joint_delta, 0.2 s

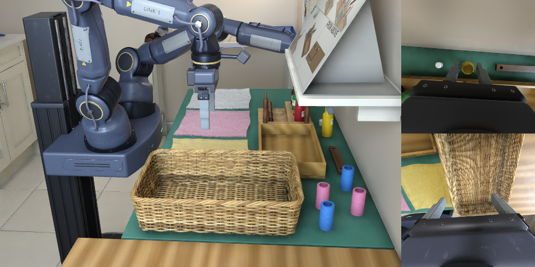R joints 6 7 -10 91 -19 77 -12, 400 -384 230, 0 0 -100, 0 -100 0, 110. L joints -19 71 -7 33 -22 58 23, 751 39 100, 42 0 -91, 0 -100 0, 40. Torso joints 480. Base. Camera 523 -1398 611, -13 91 -39, 99 12 -4

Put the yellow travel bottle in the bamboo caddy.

L499503499495500504503494 B500500500
